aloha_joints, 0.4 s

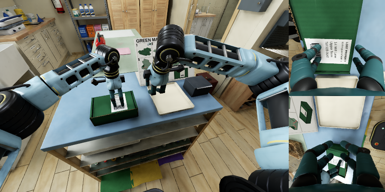R joints 102 49 -79 119 -97 94 68, 474 -150 1059, 42 1 -91, -91 -2 -42, 16, tips 19 -16 131, 19 16 131, -19 17 131, -19 -17 131. L joints 92 6 -85 60 -91 96 54, 551 10 963, 1 0 -100, 100 1 1, 82, tips 19 52 131, 19 -46 132, -19 -52 131, -19 52 131. Torso joints 651. Base. Camera 133 -22 1355, 69 -18 -70, -25 -97 0
[1.611, 0.109, -1.476, 1.046, -1.595, 1.672, 0.951, 0.73, 0.019, 0.052, 0.131, 0.019, -0.046, 0.132, -0.019, -0.052, 0.131, -0.019, 0.052, 0.131, 1.773, 0.852, -1.383, 2.077, -1.692, 1.648, 1.189, 0.15, 0.019, -0.016, 0.131, 0.019, 0.016, 0.131, -0.019, 0.017, 0.131, -0.019, -0.017, 0.131, 0.651, 0.000, 0.000, 0.000]

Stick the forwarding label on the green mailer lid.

[1.603, 0.143, -1.479, 1.123, -1.605, 1.656, 0.992, 0.82, 0.019, 0.052, 0.131, 0.019, -0.056, 0.131, -0.019, -0.052, 0.131, -0.019, 0.052, 0.131, 1.774, 0.848, -1.384, 2.075, -1.693, 1.650, 1.192, 0.15, 0.019, -0.016, 0.131, 0.019, 0.016, 0.131, -0.019, 0.017, 0.131, -0.019, -0.017, 0.131, 0.650, 0.000, 0.000, 0.000]
